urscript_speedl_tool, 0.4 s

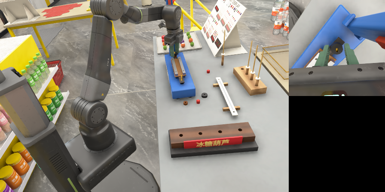R 87 568 1117, 0 100 7, 68 -5 74, 35. Base. Camera 664, -9 60 79, 99 15 0

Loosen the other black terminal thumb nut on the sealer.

speedl(in_tool([-0.001, 0.000, -0.002, 0.00, 0.00, 2.10]), a=5)
rq_move(174)
set_base([0.000, 0.000, 0.000])
